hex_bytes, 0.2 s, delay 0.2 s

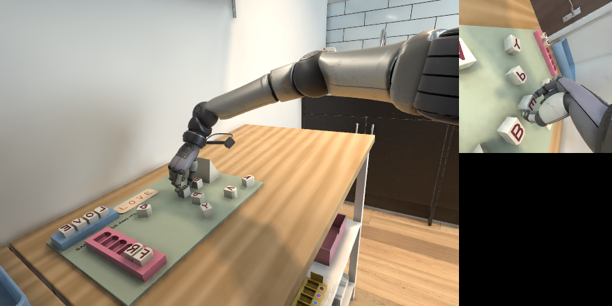R -152 323 613, -19 97 12, -52 0 -85, 14, tips 13 21 104, 13 59 105, 5 36 60, -8 34 53. Base. Camera 354, -3 36 93, 100 10 0

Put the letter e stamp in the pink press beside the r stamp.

7DA7FF746800800800FF18008008008008008008008007ED8008007EE800800800
